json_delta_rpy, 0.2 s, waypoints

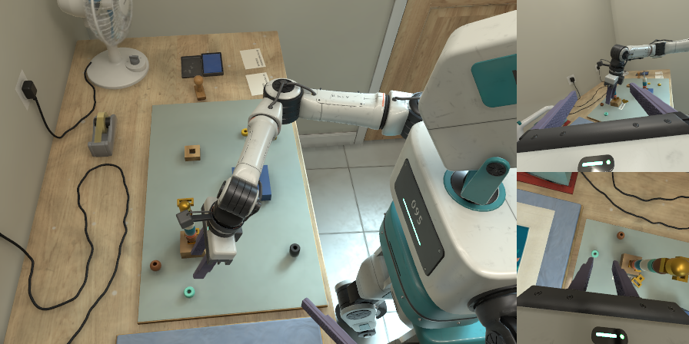R 563 -47 117, 36 2 -93, 6 -100 1, 46. L 424 174 293, 56 -83 -7, -83 -56 -6, 128. Base. Camera 488 386 1015, -7 -60 -80, -99 11 1

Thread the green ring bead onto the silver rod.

{"right": {"position": {"x": 34.7, "y": 27.8, "z": -53.7}, "rotation": {"roll": 0.4, "pitch": -0.4, "yaw": 3.4}}, "left": {"position": {"x": 0.0, "y": -0.2, "z": 0.1}, "rotation": {"roll": -0.1, "pitch": 0.0, "yaw": 0.0}}, "base": {"forward": 0.3, "left": -0.1, "turn_left": 0.0}}
